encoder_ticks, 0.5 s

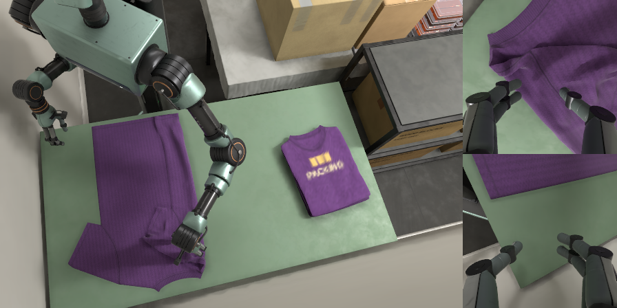R joints -29 2 139 19 -96 -20, 296 -171 64, 21 29 -93, 87 38 31, 55, tips 0 -36 145, 12 35 146, -12 35 147. L joints 5 44 92 44 -96 89, 437 476 53, 0 0 -100, -5 -100 0, 60, tips 0 40 146, 12 -37 146, -12 -37 147. Torso joints 751. Base. Camera 502 568 1364, -33 -8 -94, -44 89 8
1715,2069,3625,2260,954,1822,55,0,-36,145,12,35,146,-12,35,147,2106,2548,3094,2547,951,3056,60,0,40,146,12,-37,146,-12,-37,147,751,0,0,2048

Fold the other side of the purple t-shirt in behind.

1715,2069,3625,2260,955,1822,55,0,-37,145,12,36,147,-12,36,147,2144,2511,3018,2504,969,3004,60,0,39,146,12,-38,146,-12,-38,147,751,0,0,2048
